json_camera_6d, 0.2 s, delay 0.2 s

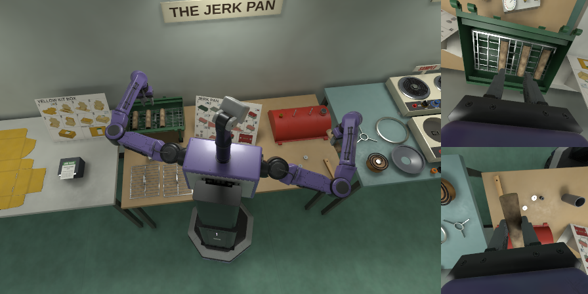R 630 -28 1462, 0 48 87, -97 22 -12, 31. L -435 -264 1608, 0 48 88, -99 10 -6, 40. Base. Camera 1591, 0 -48 -88
{"right": {"position": [0.630, -0.028, 1.462], "rotation": [0.253, 0.847, -0.468, -0.968, 0.220, -0.124], "gripper": 0.031}, "left": {"position": [-0.435, -0.264, 1.608], "rotation": [0.117, 0.869, -0.481, -0.993, 0.103, -0.056], "gripper": 0.040}, "base": [0.000, 0.000, 0.000]}

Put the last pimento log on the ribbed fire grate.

{"right": {"position": [0.630, -0.029, 1.463], "rotation": [0.253, 0.847, -0.468, -0.968, 0.220, -0.124], "gripper": 0.000}, "left": {"position": [-0.436, -0.264, 1.607], "rotation": [0.117, 0.870, -0.480, -0.993, 0.102, -0.056], "gripper": 0.040}, "base": [-0.003, 0.000, 0.081]}
